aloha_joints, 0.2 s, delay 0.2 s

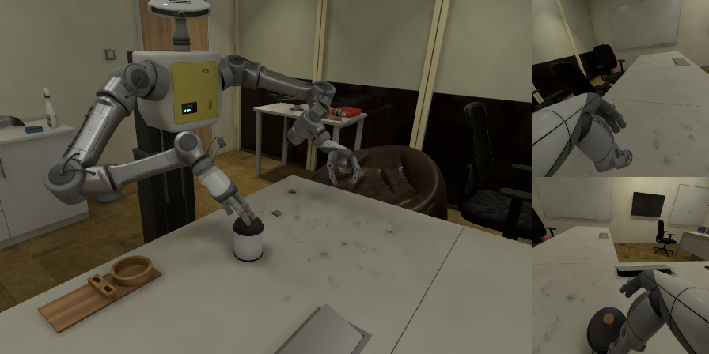R joints 15 52 -37 134 14 -75 98, 554 -225 905, 22 45 -87, 90 -44 0, 104, tips 9 -10 133, 26 113 135, 7 113 135, -11 43 71. L joints 63 49 -82 113 20 -78 135, 693 129 922, 31 -31 -90, -81 -59 -8, 38, tips 14 -23 134, 26 -78 135, 7 -78 135, -11 -44 71. Torso joints 730. Base. Camera 1160 -887 1365, -57 73 -37, 78 62 2
[1.097, 0.861, -1.435, 1.980, 0.350, -1.367, 2.349, 0.37, 0.014, -0.023, 0.134, 0.026, -0.078, 0.135, 0.007, -0.078, 0.135, -0.011, -0.044, 0.071, 0.255, 0.899, -0.646, 2.344, 0.236, -1.306, 1.710, 1.00, 0.009, -0.010, 0.133, 0.026, 0.113, 0.135, 0.007, 0.113, 0.135, -0.011, 0.043, 0.071, 0.730, 0.000, 0.000, 0.000]

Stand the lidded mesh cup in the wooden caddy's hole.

[1.097, 0.860, -1.435, 1.977, 0.351, -1.367, 2.348, 0.37, 0.014, -0.023, 0.134, 0.026, -0.077, 0.135, 0.007, -0.079, 0.135, -0.011, -0.044, 0.071, -0.027, 0.871, -0.473, 2.263, 0.182, -0.829, 1.738, 1.00, 0.009, -0.010, 0.133, 0.026, 0.113, 0.135, 0.006, 0.113, 0.136, -0.011, 0.043, 0.071, 0.730, 0.000, 0.000, 0.000]
